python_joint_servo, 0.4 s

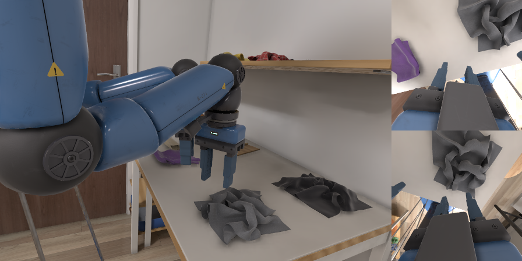R joints -26 -2 114 -1 -109 -6, 389 -69 113, 5 1 -100, 53 -85 2, 44. L joints -27 -6 116 -5 -105 -6, 383 86 104, 11 5 -99, -52 -85 -10, 44. Torso joints 704. Base. Camera 134 -460 336, 43 87 -25, 90 -42 8
right.servo_j([-0.455, -0.044, 1.991, -0.017, -1.896, -0.105])
right.gripper.move(0.044)
left.servo_j([-0.467, -0.101, 2.018, -0.096, -1.834, -0.110])
left.gripper.move(0.044)
torso.move(0.704)
base.move(0.000, 0.000, 0.000)

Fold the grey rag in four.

right.servo_j([-0.350, -0.082, 1.984, 0.012, -1.874, 0.054])
left.servo_j([-0.514, -0.041, 1.923, -0.028, -1.838, 0.211])
